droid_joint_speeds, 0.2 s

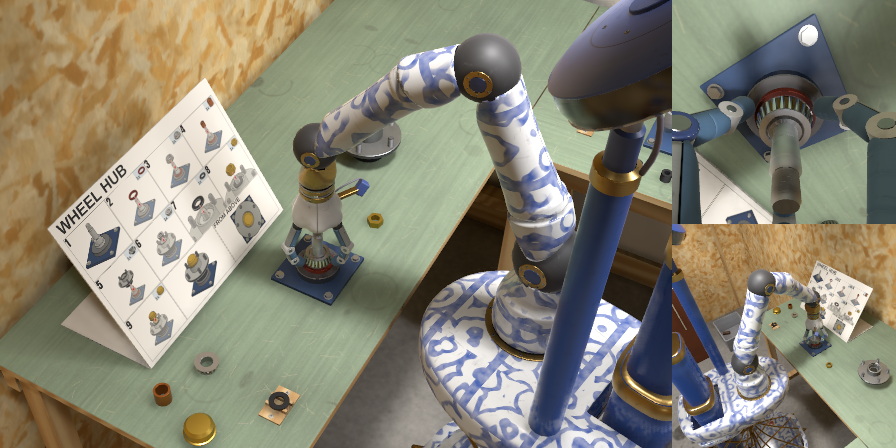R joints -5 19 16 118 -8 44 -106, 432 125 899, 0 0 -100, -67 75 0, 55, tips 0 -36 147, 31 18 146, -31 18 146. Torso joints 493. Base. Camera -353 988 2203, 45 -52 -73, -76 -65 0

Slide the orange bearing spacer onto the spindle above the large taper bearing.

[0.08, -0.29, 0.07, -0.16, 0.13, 0.44, -0.11, 0.64, 0.000, 0.015, 0.000, -0.011, -0.005, 0.000, 0.007, -0.008, 0.000, 0.000, 0.000, 0.000, 0.00]
